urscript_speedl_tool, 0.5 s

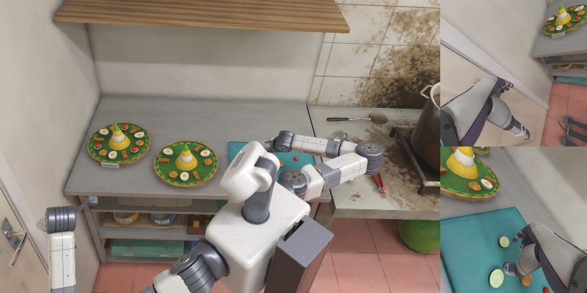R 241 1202 1201, 0 100 0, -52 0 86, 33, tips 15 14 124, 15 80 126, 6 43 74, -10 40 66, -21 39 60. L -451 1023 669, 0 100 0, 72 0 -70, 96, tips 15 12 123, 21 -106 124, 4 -106 125, -13 -107 122, -28 -104 102. Base. Camera 1268, 3 68 73, 100 -4 0

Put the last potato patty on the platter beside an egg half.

speedl(in_tool([-0.156, -0.035, 0.021, 0.00, 0.00, 0.00]), a=5) # right
rq_move(168) # right
set_thumb([0.000, 0.000, 0.000]) # right
set_index([0.000, 0.000, 0.000]) # right
set_middle([0.000, 0.000, 0.000]) # right
set_ring([0.000, 0.000, 0.000]) # right
set_little([0.000, 0.000, 0.000]) # right
speedl(in_tool([0.000, 0.000, 0.000, 0.00, 0.00, 0.00]), a=5) # left
rq_move(0) # left
set_thumb([0.000, 0.000, 0.000]) # left
set_index([0.000, 0.000, 0.000]) # left
set_middle([0.000, 0.000, 0.000]) # left
set_ring([0.000, 0.000, 0.000]) # left
set_little([0.000, 0.000, 0.000]) # left
set_base([0.000, 0.000, 0.000])
